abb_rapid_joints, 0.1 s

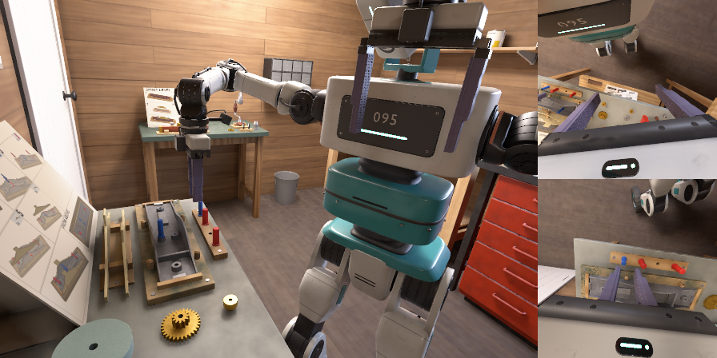R joints 1 100 0 126 99 -84 60, 327 -388 88, 1 0 -100, 41 91 1, 31. L joints 142 27 -94 104 140 -98 79, 295 75 336, 0 0 -100, 0 100 0, 128. Torso joints 333. Base. Camera 762 204 422, -73 -58 -36, -64 76 6
T_ROB_R: MoveAbsJ [0.7,100.5,-0.3,125.9,98.6,-83.6,59.5], vmax, fine, tool0;
T_ROB_R: g_MoveTo 30.5;
T_ROB_L: MoveAbsJ [141.5,26.8,-93.5,104.3,139.7,-97.5,79.5], vmax, fine, tool0;
T_ROB_L: g_MoveTo 128.0;
Set_torso [333.1];
Set_base [0.0,0.0,0.0];

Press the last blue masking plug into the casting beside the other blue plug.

T_ROB_R: MoveAbsJ [10.2,100.7,-14.8,128.0,95.6,-80.1,59.5], vmax, fine, tool0;
T_ROB_L: MoveAbsJ [141.5,26.7,-93.6,104.3,139.5,-97.4,79.5], vmax, fine, tool0;
Set_base [-0.1,0.0,0.0];
